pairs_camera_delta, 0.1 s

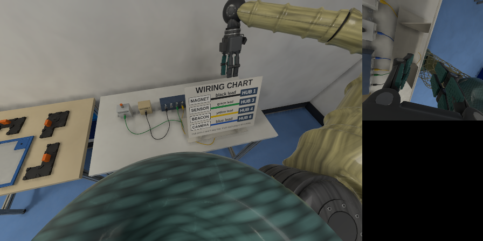R 232 -234 643, 11 84 53, 19 50 -84, 50. Base. Head -14 57. Camera 797, 0 -55 -84

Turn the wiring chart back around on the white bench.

position x=+23 y=-27 z=-29 rotation rx=+9.0 ry=-0.7 rz=-0.1
